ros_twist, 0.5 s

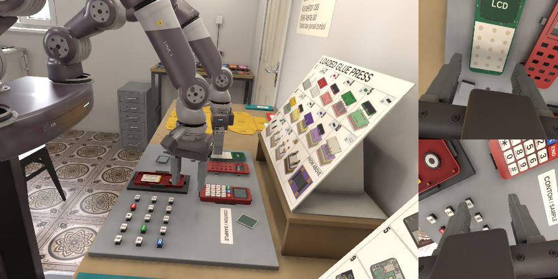R 461 -96 916, -1 0 -100, 97 -25 -1, 54. L 532 176 894, 1 0 -100, 7 -100 0, 70. Base. Camera 502 -679 1274, 0 92 -39, 100 3 7

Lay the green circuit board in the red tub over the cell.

right_twist: {linear: {x: 0.178, y: -0.133, z: 0.010}, angular: {x: 0.00, y: 0.00, z: -0.40}}
right_gripper: {position: 0.054}
left_twist: {linear: {x: 0.000, y: 0.000, z: 0.000}, angular: {x: 0.00, y: 0.00, z: 0.00}}
left_gripper: {position: 0.070}
cmd_vel: {linear: {x: 0.000, y: 0.000}, angular: {z: 0.000}}
